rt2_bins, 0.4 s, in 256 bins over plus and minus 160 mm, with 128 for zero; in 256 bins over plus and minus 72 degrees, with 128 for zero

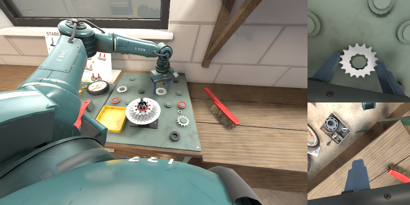R 361 -268 194, 0 0 -100, 0 100 0, 0. L 512 267 24, 0 0 -100, -83 55 1, 71. Base. Head 33 45. Camera 97 45 391, 59 39 -71, 55 -84 0

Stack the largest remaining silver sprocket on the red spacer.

0 128 128 128 128 128 128 255 112 125 164 128 128 128 117 128 128 128 128 128
